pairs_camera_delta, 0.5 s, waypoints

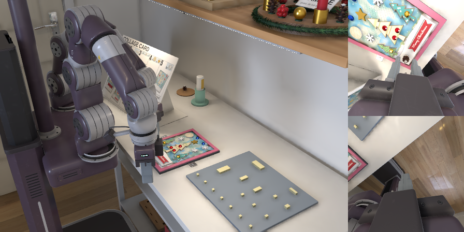R -71 165 942, 3 87 49, 8 49 -87, 0. L -79 75 1231, 8 87 49, -68 41 -61, 31. Base. Camera 1495, -3 -88 -48

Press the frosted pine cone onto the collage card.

R: position x=+0 y=+0 z=+0 rotation rx=+0.1 ry=+0.0 rz=+0.0 | L: position x=+0 y=+0 z=+1 rotation rx=-0.5 ry=-1.6 rz=+3.0 | base forward=+0 left=+0 turn_left=+0.0
